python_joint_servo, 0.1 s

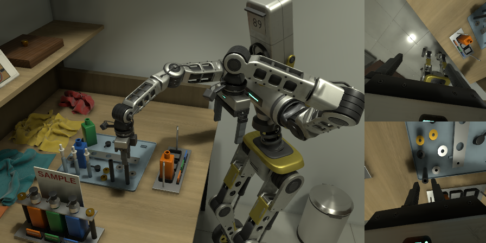R joints 95 7 -113 43 -70 79 64, 595 -96 137, 0 0 -100, -51 -86 0, 30. L joints 154 44 -123 95 -46 103 -136, 370 235 443, 0 0 -100, 0 -100 0, 110. Torso joints 440. Base. Camera 820 892 977, -35 -76 -55, -92 40 4
right.servo_j([1.663, 0.115, -1.968, 0.752, -1.220, 1.376, 1.122])
right.gripper.move(0.030)
left.servo_j([2.691, 0.764, -2.140, 1.666, -0.806, 1.798, -2.382])
left.gripper.move(0.110)
torso.move(0.440)
base.move(0.000, 0.000, 0.000)

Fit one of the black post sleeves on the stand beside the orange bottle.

right.servo_j([1.657, 0.114, -1.969, 0.749, -1.221, 1.372, 1.120])
